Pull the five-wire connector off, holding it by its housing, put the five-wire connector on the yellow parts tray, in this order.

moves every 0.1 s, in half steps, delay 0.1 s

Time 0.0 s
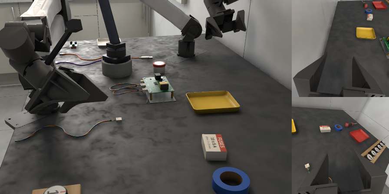C525 R470567387573544447470451418075 L566564491520557420403521490075

hold
R506498507494494504500
R514498518486484510500
R524496533472472517500
R530492546461460524500
R535492554453452527500
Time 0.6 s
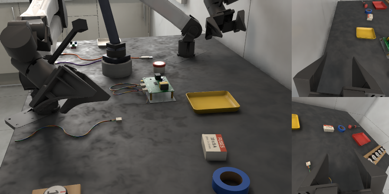C525 R473567391575544451482442421075 L566564491520557420403521490075

R535492559451450528500
R533496560451448526500
R530500563450448526500
R527502564450448526500
R524506565450446524500
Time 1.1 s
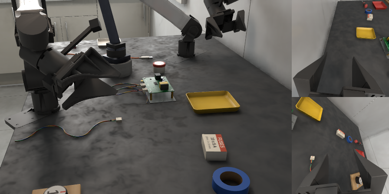C525 R480566403583544464521417448075 L566564491520557420403521490075

R521506562448446523500
R520510561449446521500
R517510562449444521500
R515508561450444519500
R511508560448444519500
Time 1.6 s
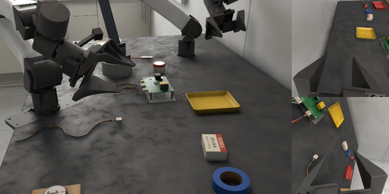C525 R485567416586547481547412494075 L566564491520557420403521490075

R509512559449444517500
R506516558449444517500
R505516560451442516491
R504514557449442515500
R504512557449442515492
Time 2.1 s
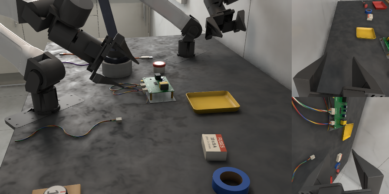C525 R488570428585553498548425545066 L566564491520557420403521490075

R503514555447444514500
R501514554450444513491
R499516553448444512500
R500514551448444512492
R499516553447444514500
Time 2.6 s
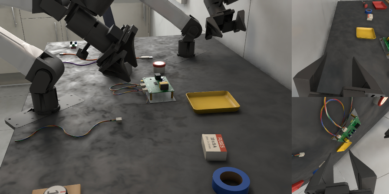C525 R489573440578562510527453584041 L566564491520557420403521490075

R499516553448444512491
R498516551451448511500
R498516544455454511500
R499512536462462509500
R500506528470470506500
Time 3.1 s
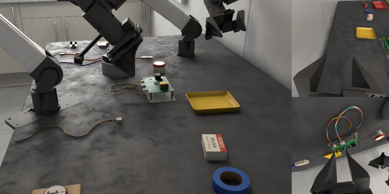C525 R489576450567573514494487599032 L566564491520557420403521490075

R499504519480480503500
hold
hold
hold
R502500501
R511510500498498499500
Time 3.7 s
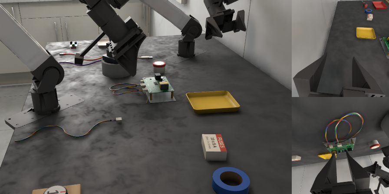C525 R489577453564575513483497598032 L566564491520557420403521490075

R520520499501498498500
R528534500501496496500
R527544495
R522544498501498498500
R518536498503498499500
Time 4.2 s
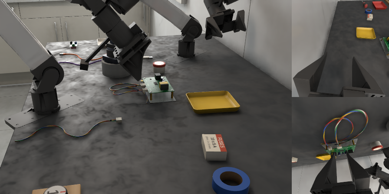C525 R493582453565574515481497598032 L566564491520557420403521490075

R513528501
R509522499
R504516500500498500500
hold
R500506500
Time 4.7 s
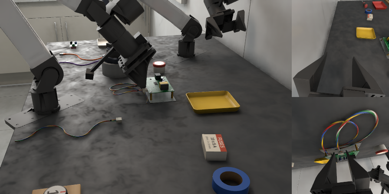C525 R495587453566574516480496598032 L566564491520557420403521490075

hold
R498504499500500500468
hold
hold
hold
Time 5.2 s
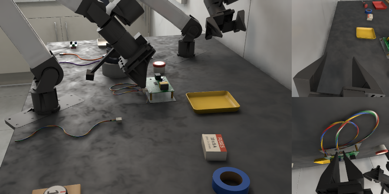C525 R496587454566573517480496598014 L566564491520557420403521490075

R497504497499500502500
R487504495498498506500
R475506493496498511500
R464510488494496517500
R453514484492496521500
R444516483491496524500
R440518479490496526500
R443520480491496524500
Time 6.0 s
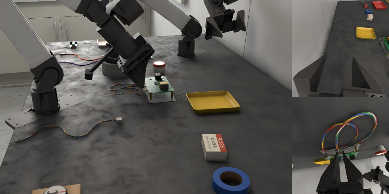C525 R493587454563576518478495598014 L566564491520557420403521490075

R458516486495496519500
R471508493
R480504497497498507500
R488500498
hold
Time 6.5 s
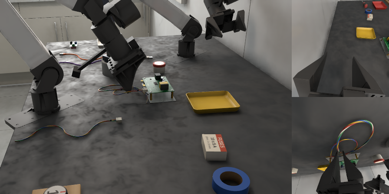C525 R485590451553583515477497597014 L566564491520557420403521490075

hold
hold
R504474500500494500500
R511446498500490500500
R527410495499484497500
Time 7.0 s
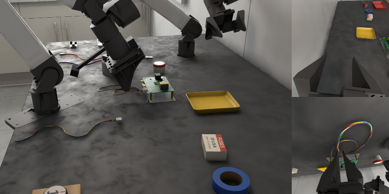C525 R484589451552584516475497597014 L566564491520557420403521490075

R542390490499480497500
R558382484499478497500
R572386480498476499500
R586398477498476499500
R599410476496476499500
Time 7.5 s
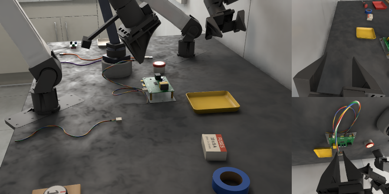C525 R496566448550583523460498592014 L566564491520557420403521490075

R610432469496476499500
R620454467498476499500
R625484464498476499500
R625512464498478499500
R617544468498478499500
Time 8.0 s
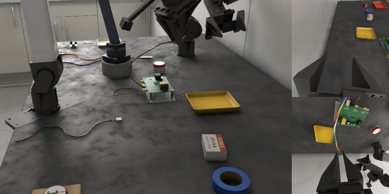C525 R521555442547583530444501583014 L566564491520557420403521490075

R606570470498476499500
R590592472498476499500
R574604475499476497500
R555602478499478497500
R543592482499482497500
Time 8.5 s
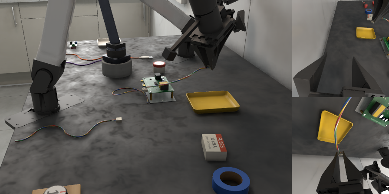C525 R540572436542583537431503572014 L566564491520557420403521490075

R523578490498486499500
R511566494498488499500
R501544496
R499526497
hold
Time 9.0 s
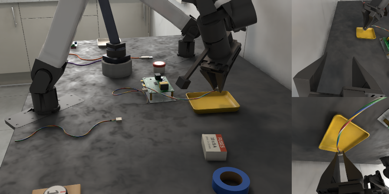C525 R545584434540583540425505566014 L566564491520557420403521490075

hold
R501520498
R501532498
R500540500
R500538500
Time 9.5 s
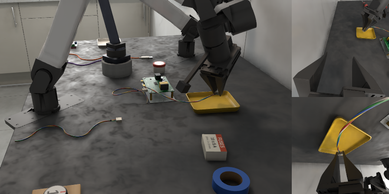C525 R545588434540583540425505566014 L566564491520557420403521490075

R503530499
R503522499
R503516499
hold
R500508500
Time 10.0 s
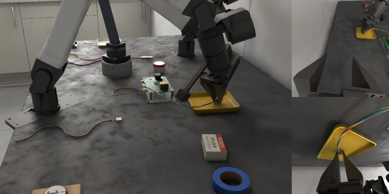C525 R545592435540583540425505565014 L566564491520557420403521490075

hold
R499508497501500503514
R498506499
R497500501
R496488499502500501500
R495470496503500497516
R491436490507500494500
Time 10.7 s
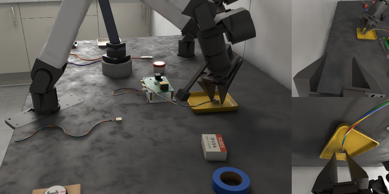C525 R545591434540583540425504566028 L566564491520557420403521490075

R487404482508500490516
R481398476510500491500
R479414477508498490500
R482448487
R490472494
